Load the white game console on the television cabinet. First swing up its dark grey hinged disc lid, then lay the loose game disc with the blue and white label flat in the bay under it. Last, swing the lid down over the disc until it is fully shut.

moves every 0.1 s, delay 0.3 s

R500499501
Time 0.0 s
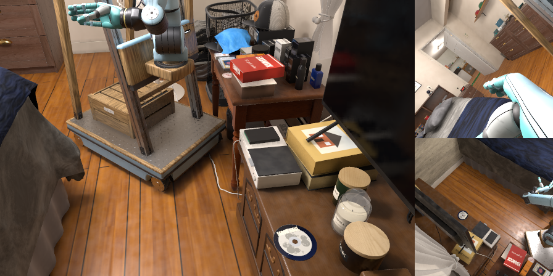C536 R401570505414499450450498586096t515488623i521606624m504606625r487607622l472604602e460514579

hold
Ri501500500r500489501l500498501
Ri502500500m501500500r500458494l502476507
R499499501m502500500r502436467l506446496
Rm502500500r503448447l507438468
Ri501500500r502476454l504461454
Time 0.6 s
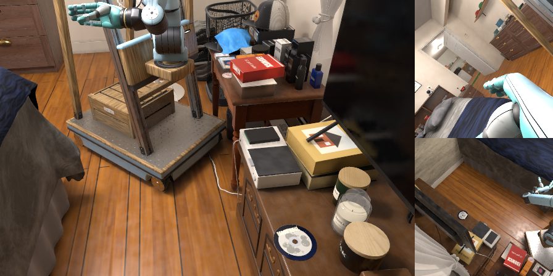C536 R401570505414499450450498586096t515488623i521606624m504606625r487605622l472604602e460514579

Rr501496475l502487462
Rr500500493l500501483
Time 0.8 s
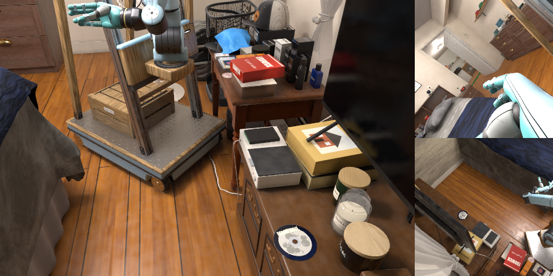C536 R401570505414499450450498586096t515488623i523605624m505606625r488565615l474579609e460514579

hold
Rr500500498
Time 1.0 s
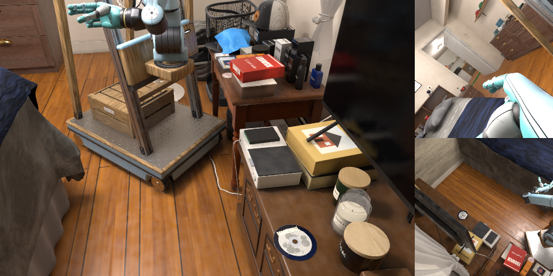C536 R401570505414499450450498586096t515488623i523606624m506606625r490540575l478538578e460514579

R499498499500499501500l501500499
R498497496501498502500
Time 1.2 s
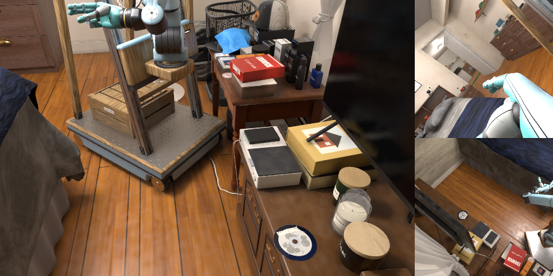C536 R401570505414499450450498586096t515488623i524605624m506606625r490540568l478539562e460514579

R497495493502497504500
R496492489503495506500
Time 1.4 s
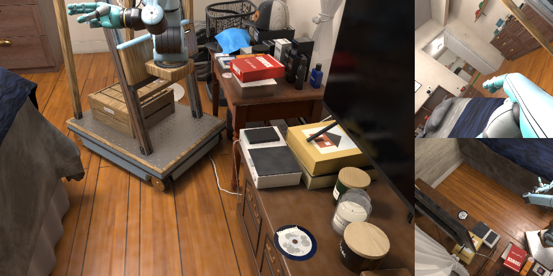C536 R401570505414499450450498586096t515488623i524605624m506606625r490540567l478539561e460514579

R495490485504493508500
R495488481506491510500
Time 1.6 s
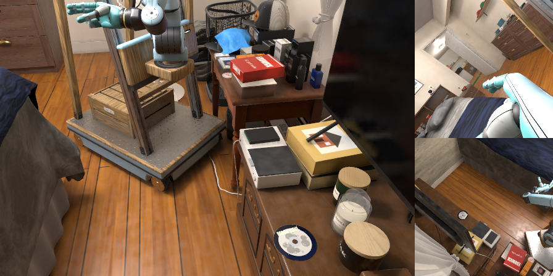C536 R401570504414499449449497586096t515488623i524605624m506606625r490540566l479539560e460514579

R495487477507490512500
R496486474508488514500
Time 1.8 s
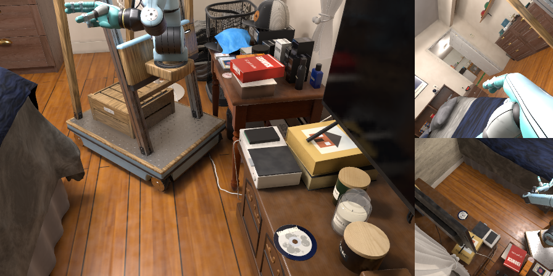C536 R400569502416497446447494584096t515488623i524605624m506606625r490540566l479539560e460514578

R497486470509487516500
R499487467510485517500
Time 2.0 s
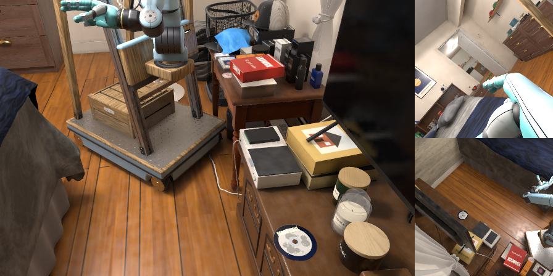C536 R400567499419494442443488581096t515488623i524605624m506606625r490540566l479539560e460514577

R502488464511484518500e493503485
R505490462512483519500e491503485
